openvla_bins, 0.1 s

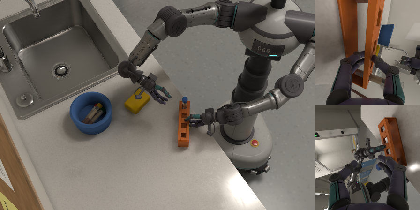R 31 -23 1452, 79 60 7, -32 30 90, 35, tips 0 -23 96, 8 23 97, -8 23 97. L 112 61 1526, -91 16 39, -42 -49 -77, 6, tips 0 11 95, 8 -6 96, -8 -6 96. Camera 1387, -1 -51 -86

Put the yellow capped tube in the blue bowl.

128 128 128 128 128 128 110 128 128 128 128 128 128 128 128 128 128 128 128 128 128 128 20 128 128 128 128 128 128 128 128 128
